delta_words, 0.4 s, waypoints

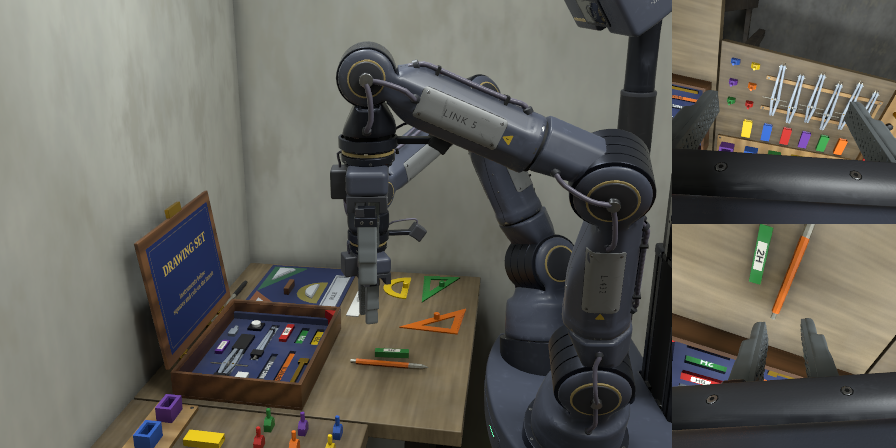R 42 588 1221, -1 100 0, 25 0 -97, 28. L 33 351 890, 0 100 0, -8 0 -100, 110. Base. Camera 695, -1 33 94, 100 3 0

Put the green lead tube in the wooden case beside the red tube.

R right 54 down 18 away 31 cw 20 tipright 1 L right 0 tipaway 0 B500500500
